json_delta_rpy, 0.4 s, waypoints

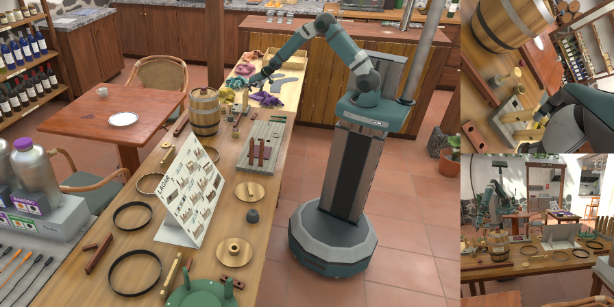R 7 -635 191, -32 -12 -94, 34 -94 0, 25, tips 15 19 124, 16 74 125, 6 43 74. Base. Camera 1661 308 1049, -68 -46 -57, -57 82 0

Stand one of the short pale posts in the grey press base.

{"arm": {"position": {"x": -1.5, "y": -78.5, "z": -0.1}, "thumb": {"thumb_x": 0.1, "thumb_y": -0.3, "thumb_z": 0.0}, "middle": {"middle_x": -0.3, "middle_y": 0.3, "middle_z": -0.2}}, "base": {"forward": 0.5, "left": 0.0, "turn_left": -0.1}}
